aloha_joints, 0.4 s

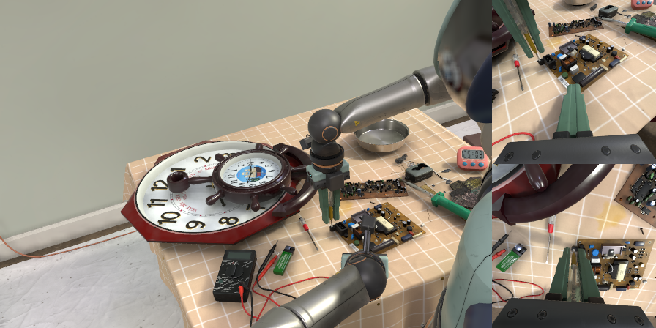R joints 95 73 -107 108 -93 78 80, 391 -366 566, 0 -1 -100, -71 -71 1, 12. L joints 72 -14 -113 88 19 -33 -111, 299 -301 537, 21 -80 -56, -97 -25 1, 0. Torso joints 24. Camera 115 408 1247, 44 -72 -53, -89 -44 -14
[1.265, -0.244, -1.964, 1.528, 0.331, -0.573, -1.939, 0.00, 1.655, 1.282, -1.864, 1.892, -1.617, 1.367, 1.394, 0.15, 0.024]

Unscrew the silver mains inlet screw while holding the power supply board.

[1.267, -0.251, -1.976, 1.516, 0.350, -0.571, -1.943, 0.00, 1.645, 1.278, -1.862, 1.884, -1.610, 1.360, 0.399, 0.00, 0.024]
